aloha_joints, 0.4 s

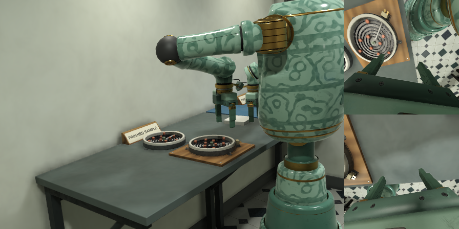R joints 26 59 -59 135 83 -110 103, 260 -242 97, -1 -1 -100, -2 -100 1, 90. L joints 91 25 -115 132 94 -86 10, 269 85 158, 1 0 -100, -81 59 -1, 90. Torso joints 409. Base. Camera -312 1421 551, 51 -83 -23, -86 -51 -7
[1.590, 0.434, -2.011, 2.304, 1.646, -1.504, 0.173, 0.82, 0.458, 1.028, -1.027, 2.355, 1.450, -1.918, 1.799, 0.82, 0.409, 0.000, 0.000, 0.000]

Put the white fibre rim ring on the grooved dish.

done
